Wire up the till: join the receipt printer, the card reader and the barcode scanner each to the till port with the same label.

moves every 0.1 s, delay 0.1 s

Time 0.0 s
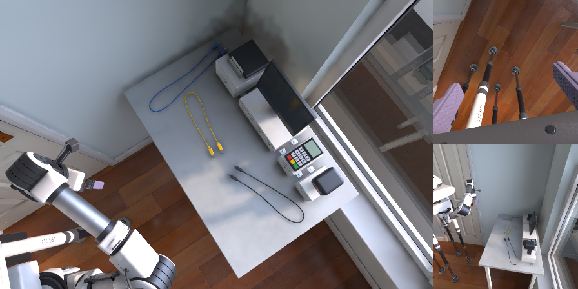C579 R404715262503600501597497475110e463688203

hold
B502503505
B508511517
B514521531
B519529542
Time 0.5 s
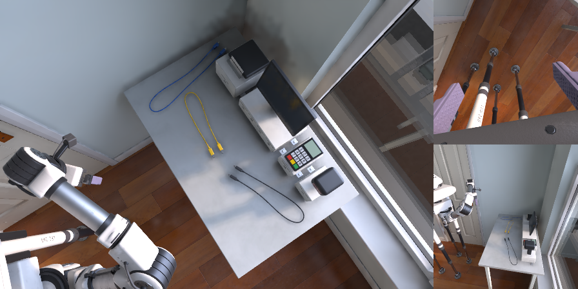C579 R402714267503600502598497478110e463688208

B520532546
B519529543
B514522533
B508511518
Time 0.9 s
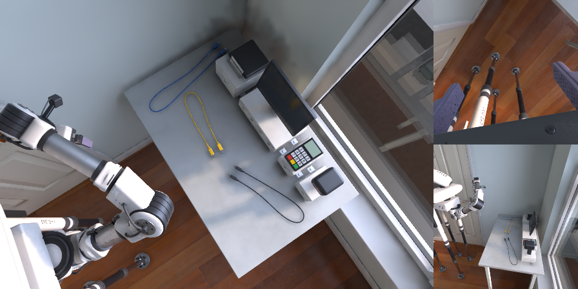C579 R392715291503600502600497491110e460688240

hold
hold
hold
hold
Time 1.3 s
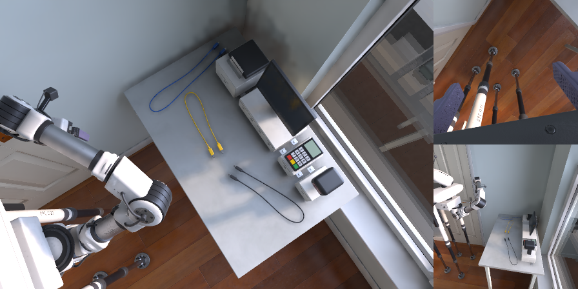C579 R390714293503600502600497493110e459688247

hold
hold
hold
hold
R515506499502496500500
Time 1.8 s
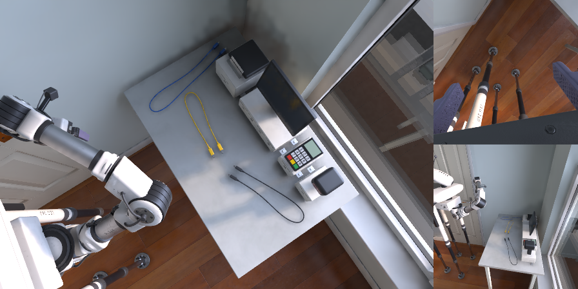C579 R390715293503600502600497493110e459688247

R531513497504492501495
R542517496505490502500e528532470
R547519496506488502493e526530458
R549519495507487501500e521524446
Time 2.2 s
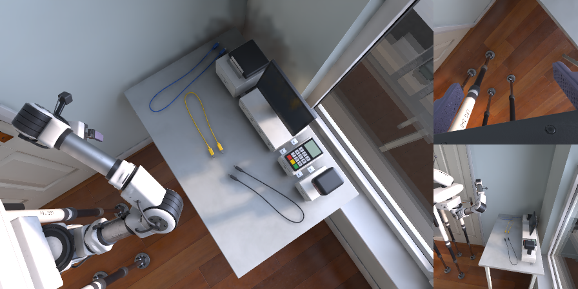C579 R402719293501600507600499503110e467697240

R549520495507488501497e514517439
R550520495506488501500e509516440
R550519495506487501497e507522448
R549520495506487501500e504525453
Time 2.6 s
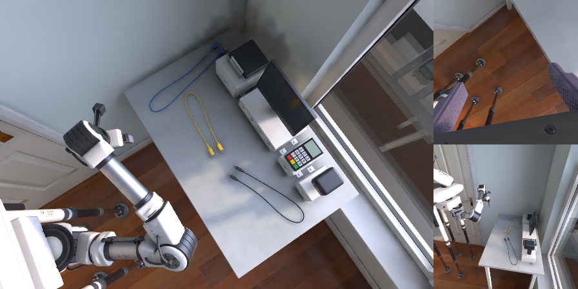C579 R423728291496599517598500522100e474706215

R548521495506488502497e501526458
R549520495506488502500
R549519495506488502500
R548521495505488502500
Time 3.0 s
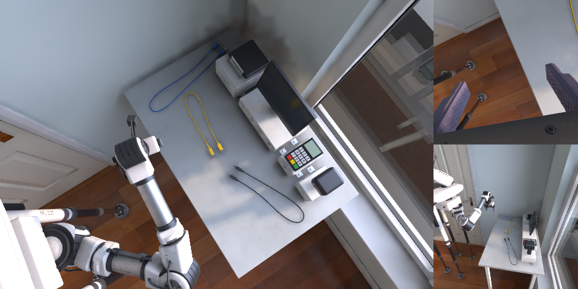C579 R444737289489596524592500540094e476719198

R547521495505489503495
R548521494505489503500e496518483
R548520494505489503497e496511486
R548519494504489503500e499517497
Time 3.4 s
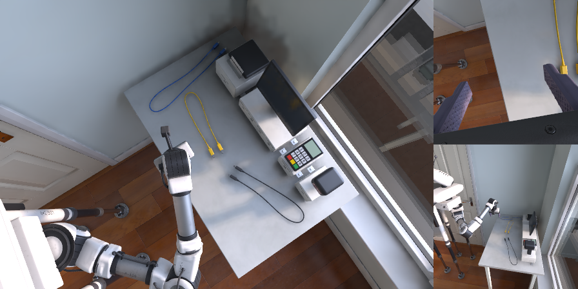C579 R465746286479593529583501555089e475733190

R548520495504489503497e501519504
R547522495504489503500e501505503
R547521494504489503500e502501506
R545520494504490503500e503501510
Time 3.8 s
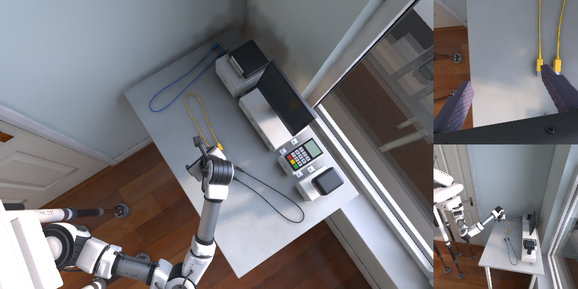C579 R487754284469590531573501569083e475739190

R542523495503490503497e503498512
R538525495503491503500e504499515
R533526495503492503500e504503517
R527528497502493502500e504507519
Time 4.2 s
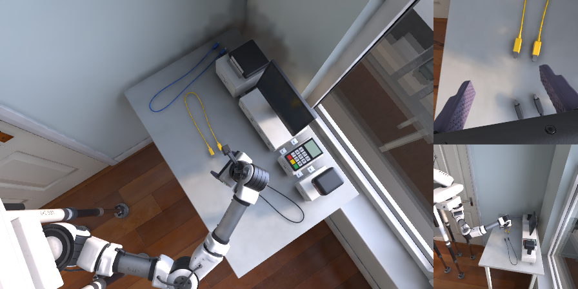C579 R505764281460586531562500579080e477739195

R522528498501494502500e504510521
R517524498501495501500
R512517499500496501500
R506508500500498500500
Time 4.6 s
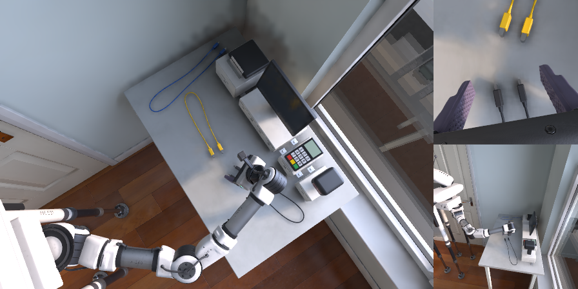C579 R515774280454584530555500584080e478743203

hold
R500500500
hold
R500500500500500500460
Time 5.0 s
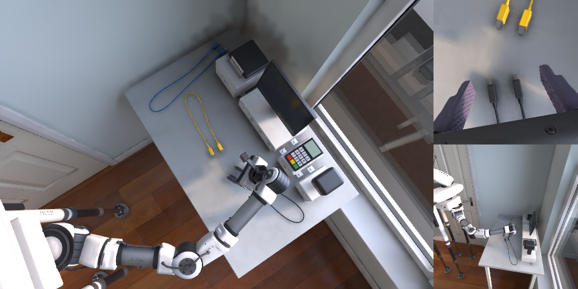C579 R517777280453583529552500585080e478744205

R501503499503500498460
R502507499506500497460
R502508498507500496500
R502508499507500496460
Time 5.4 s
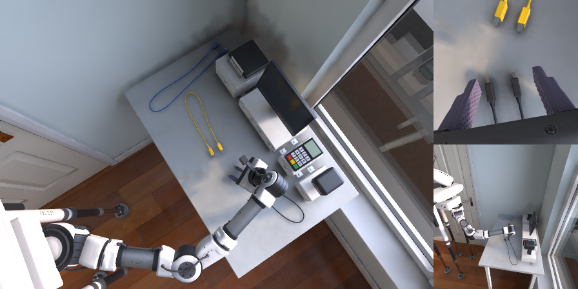C579 R518779279456583534552493585057e478745202

R502507499507500496469
R502508499507500496500
R503508498508500495500
R502508499508500495500
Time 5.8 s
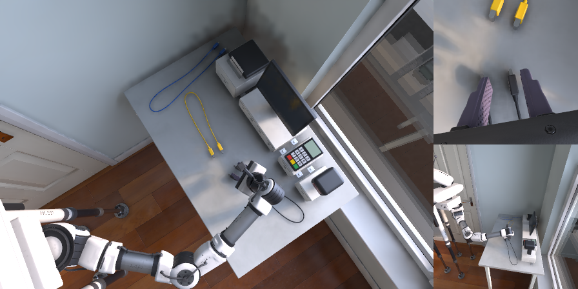C579 R519783279461582542551481584029e476750196

R502507499507500496500
R502507499506501497500
R501506499504500498500
R501505499501500499500
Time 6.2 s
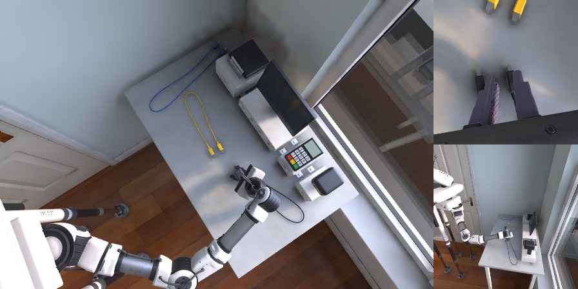C579 R520786278466579551550470581019e473756191

R500505500
R500505500
hold
R500505500
hold
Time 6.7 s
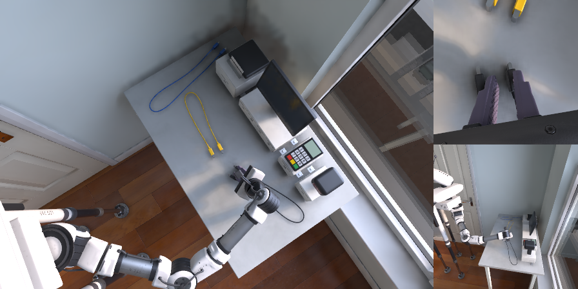C579 R520787278467579551550469581019e473757191

hold
R500503502
R501502503
R502502504
R502502504
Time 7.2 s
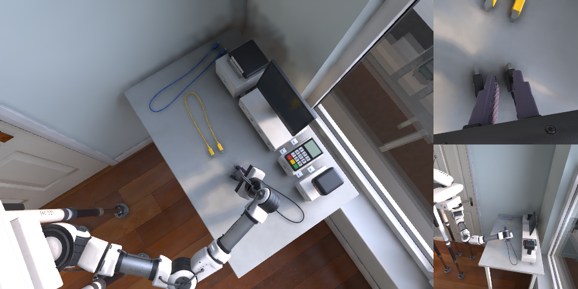C579 R520787279467579551550469581019e473757191

R502503504
R502504504
R501504503
R500504502
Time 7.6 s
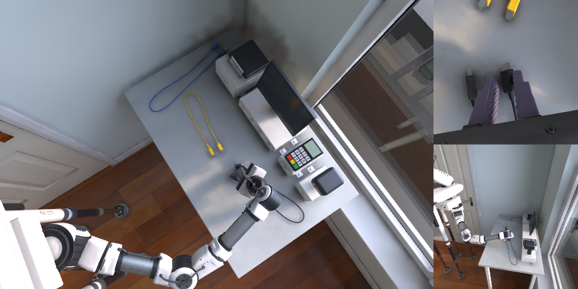C579 R521787280467579551550469581019e474756193

R500505501
R500504500500500500496
hold
R500503500498500501495
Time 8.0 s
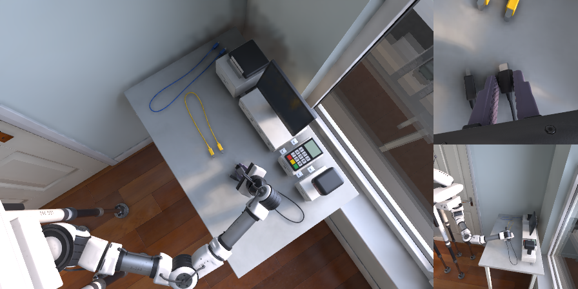C579 R521788281467579551550469581019e474757193

R501502501492500505500
R501503501486500509500
R501505502483500510500
R501506501483500510500
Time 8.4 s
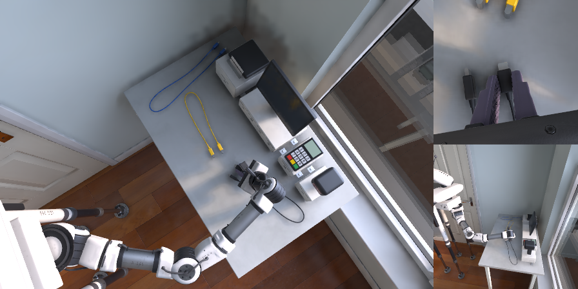C579 R522789281461582542552481584016e476753200

R500507501489500506500
R500507501496500502492
R500505501499500500492
R500504501500501500492
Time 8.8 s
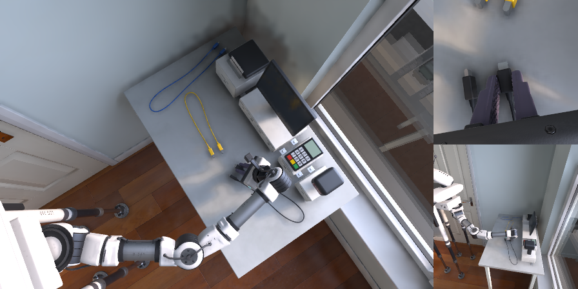C579 R522790281452583529552500585017e478748211

hold
hold
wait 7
R503491498500505499500
R507480496500511499500
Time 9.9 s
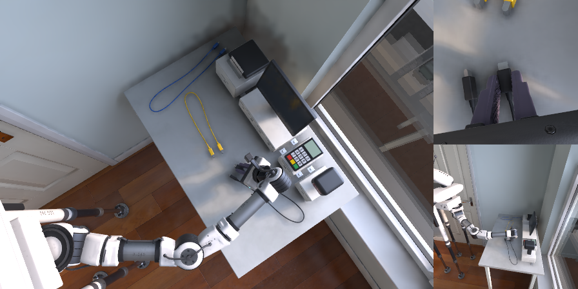C579 R522790281453583529553500585016e478748211

R509472493500515500500
R510472492500517500500
R512478491501518500500
R513486490501519500500
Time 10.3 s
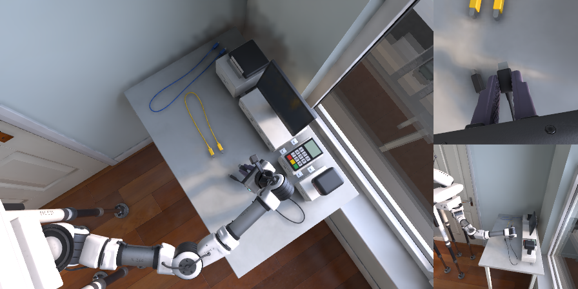C579 R525779279460584538569500572016e478744203

R513492490500519500500
R513495490500519500500
R512497490500518500500
R512498490500517500500
